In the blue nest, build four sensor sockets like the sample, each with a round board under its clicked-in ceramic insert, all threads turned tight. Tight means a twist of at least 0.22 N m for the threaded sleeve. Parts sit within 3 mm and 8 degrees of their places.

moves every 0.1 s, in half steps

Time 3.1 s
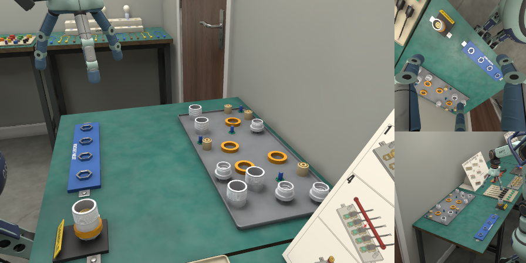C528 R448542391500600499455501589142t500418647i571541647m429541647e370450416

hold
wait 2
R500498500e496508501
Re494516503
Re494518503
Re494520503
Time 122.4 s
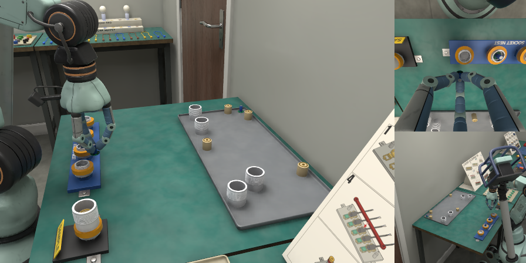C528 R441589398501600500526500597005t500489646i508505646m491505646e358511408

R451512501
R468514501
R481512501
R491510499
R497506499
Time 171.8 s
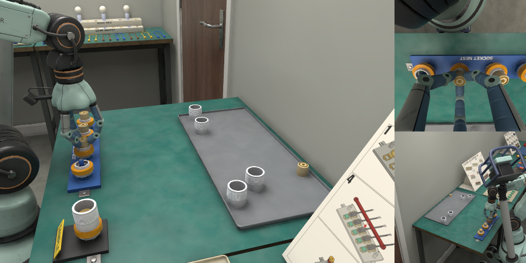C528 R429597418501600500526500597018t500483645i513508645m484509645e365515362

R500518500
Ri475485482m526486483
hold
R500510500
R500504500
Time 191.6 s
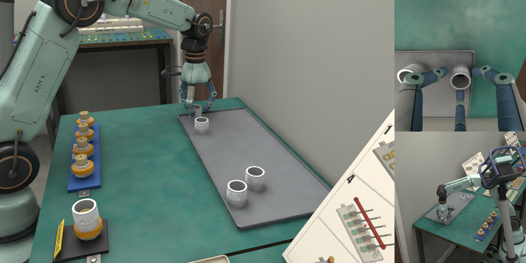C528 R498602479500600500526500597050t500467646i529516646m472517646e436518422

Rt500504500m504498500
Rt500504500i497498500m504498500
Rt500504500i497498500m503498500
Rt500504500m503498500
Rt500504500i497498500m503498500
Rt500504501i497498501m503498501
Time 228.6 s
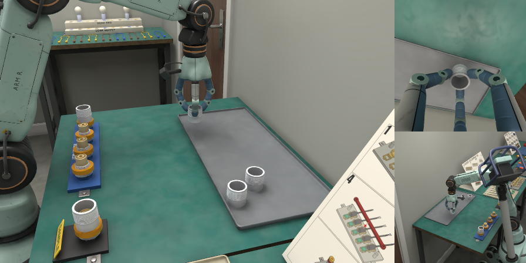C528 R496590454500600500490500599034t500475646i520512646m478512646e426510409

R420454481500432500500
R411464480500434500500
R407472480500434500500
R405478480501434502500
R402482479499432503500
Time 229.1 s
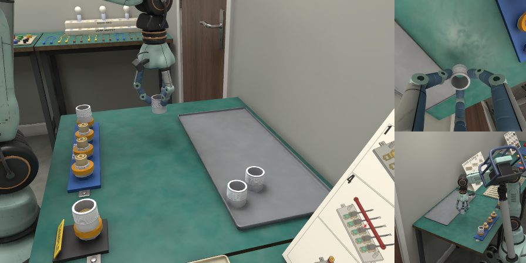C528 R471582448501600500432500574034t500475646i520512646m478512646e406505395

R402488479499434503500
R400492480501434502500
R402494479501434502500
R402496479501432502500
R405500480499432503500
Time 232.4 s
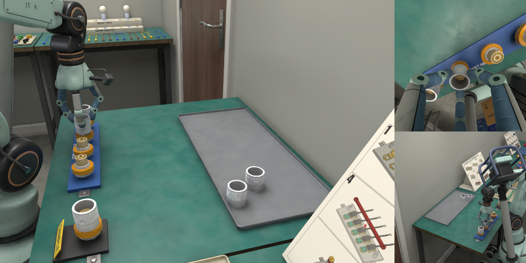C528 R424593438500600501429500429033t500475646i520512646m478512646e395512358

R500502500500530500500
R500504500500564500500
R498504501500586500500
R498502501498602501500
R498504501498608501500
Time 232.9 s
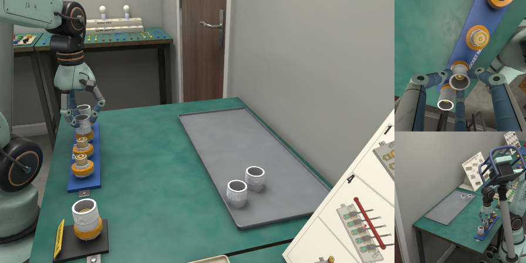C528 R424593438500600500400500493033t500475646i521511646m478513646e396512357

R498504501500610500500
R498502501500608500500
R498504501498610501500
R501504502498612501500i485494494m514490493
R501502502500610500500
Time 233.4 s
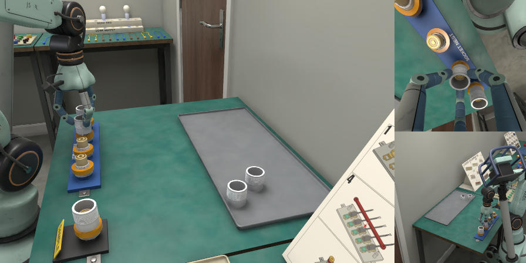C528 R424593438501600500434501575033t500475646i521511646m478513646e397512358

R501504502500608500500
R501504502500610500500
R501502502500610500500
R501504502500610500500
R501504502500608500500
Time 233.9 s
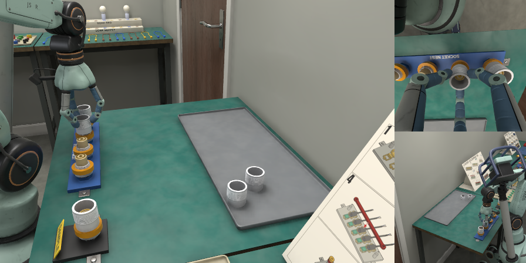C528 R424593438501600500540500592033t500475646i521511646m478512646e397512358

R501502502500608500500
R503504501500610500500
R502504499500610500500
R502502499500608500500
R502504499500610500500
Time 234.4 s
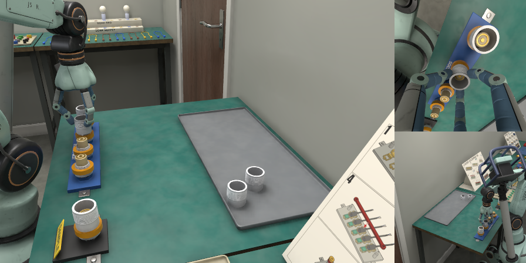C528 R424593438500600500599500513033t500475646i520511646m478512646e396512359

R502504499500610500500
R502502499500608500500
R502504499500610500500
R500504500498610501500i486495495
R499502498498610501500
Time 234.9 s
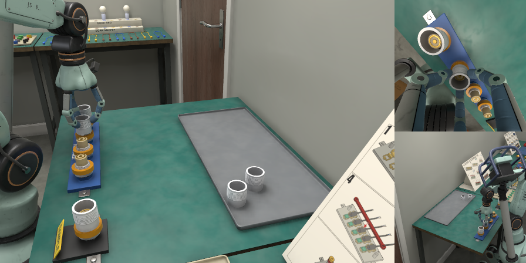C528 R424593438499600500562500422033t500475646i520512646m478512646e396512359

R499504498500606500500
R499504498500594500500
R500502500500576500500
R500502500500542500500
R500504500500516500500
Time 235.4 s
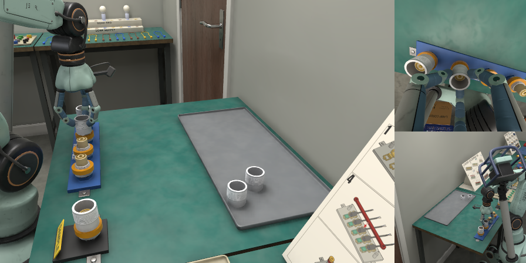C528 R424593438500600501502501400033t500475646i520512646m478512646e395512358

hold
hold
R500502500t500509496i490495496m511493495
R500500500498500501500t500503499i496498499m504497499
R500500500498496501500t500499500i501501500m499500500
R500502500500488500500t500497500i503502500m498501500
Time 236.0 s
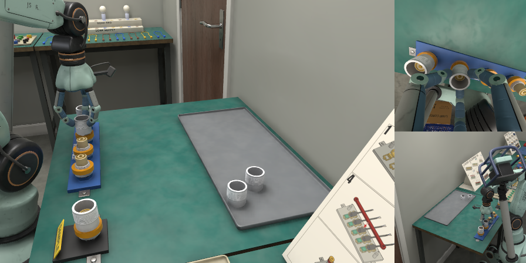C528 R425593438499600500504500400036t500474646i521513646m476513646e395512359

R500502500500462500500t500495500i504503500m496502500
R499500503500434500500t500494500i507504500m496503500
R499500503502412499500t500496500i505503500
R498500501502398499500
R498500501500392500500i501500500
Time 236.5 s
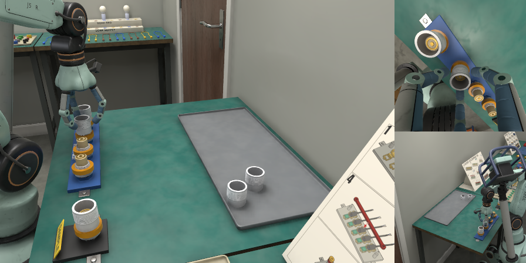C528 R424593438500600500571500429048t500468646i528516646m472516646e396512358

R500498500500392500500t500500501
R500498500500392500500
R497500499500392500500
R499500498501392502500
R499500498503392501500
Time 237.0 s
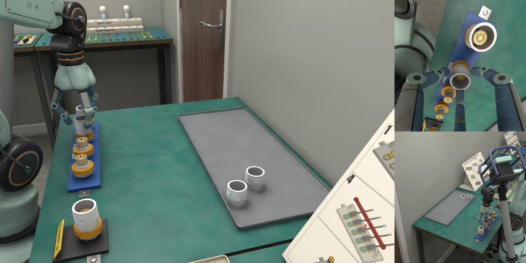C528 R424593438500600500597500524049t500468647i528516646m472516646e396512358

R499500498502394499500
R499500498500392500500
R502500499500392500500
R502500499500392500500
R502500499500392500500
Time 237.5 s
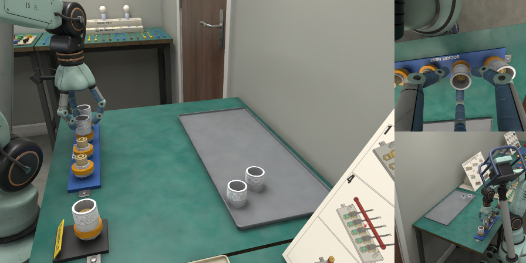C528 R424593438500600500529500596049t500468647i528516646m472516646e396512358

R503500501500394500500
R503500501500392500500
R500500500500392500500
R500500500501392502500
R501500502501394502500
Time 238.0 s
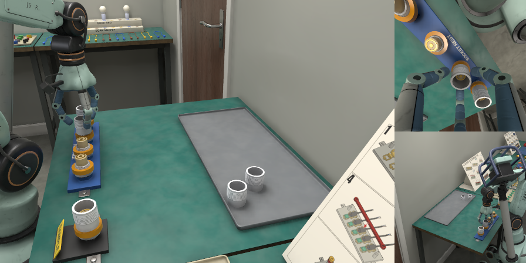C528 R424593438499600500433500574049t500468647i528516646m472516646e395512358

R501500502502392499500
R501500502502392499500
R500500500500392500500
R501500502500394500500
R501500502502408499500
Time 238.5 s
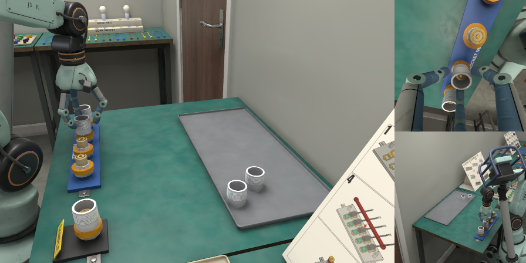C528 R425593438500600500401500483049t500468647i528516646m472516646e396512359

R500500500502426499500
R500500500500458500500
hold
hold
hold
Rt500506500i496498500m504498500
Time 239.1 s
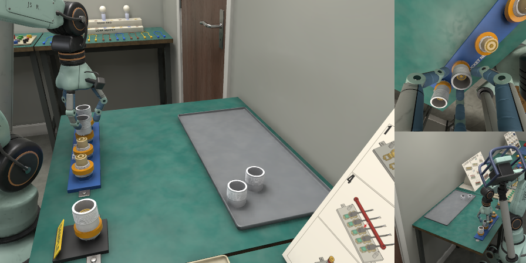C528 R425593438500600500409500458048t500468647i528516646m472516646e396512359

hold
Rt500506500i496498500m504498500
Rt500506500i496498500m504498500
Rt500506500i496498500m504498500
Rt500506500i500499500m504498500
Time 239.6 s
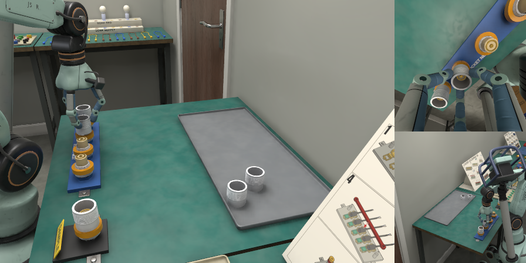C528 R425593438500600500409500458037t500476647i524514647m476514647e396512359

Rt500503498i496497498m504498498
Rt500507496i489494495m510494495
Rt500511494i483490492m515491492
Rt500512495i484491493
R500500500500516500500m514492494
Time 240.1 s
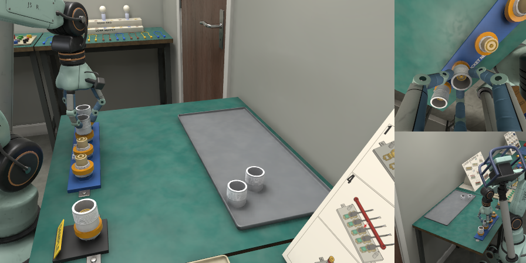C528 R425593438500600500408500460034t500478646i523513646m478513646e396512359

R500500500500544500500
R499502498500572500500i484492493
R499502498500594500500
R499502498500606500500
R499502498498610501500
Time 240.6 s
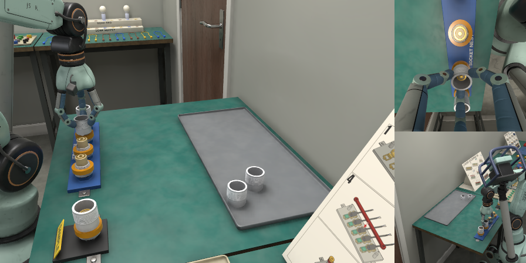C528 R425593438500600500408500539034t500478646i523512646m478513646e395512358

R500502500498610501500
R500504500500610500500i483494493m513491494
R499502498500608500500
R497502499498608501500
R498502501498610501500
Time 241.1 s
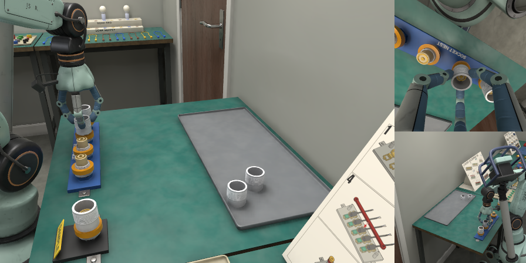C528 R424593438500600500476500597033t500478646i523513646m478513646e395512358

R498502501500610500500
R498502501500612500500
R498502501500610500500
R499502503500610500500
R499502503500610500500
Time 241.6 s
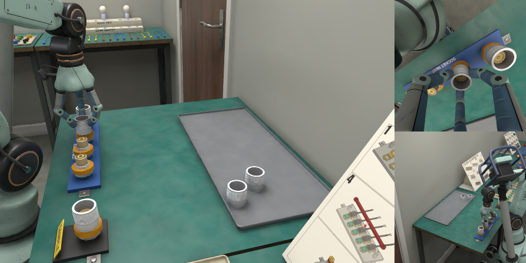C528 R424593438500600500579500561033t500478646i523513646m478513646e396512358

R501502502500610500500
R501502502500610500500
R501502502500610500500
R501502502500610500500
R501502502500610500500
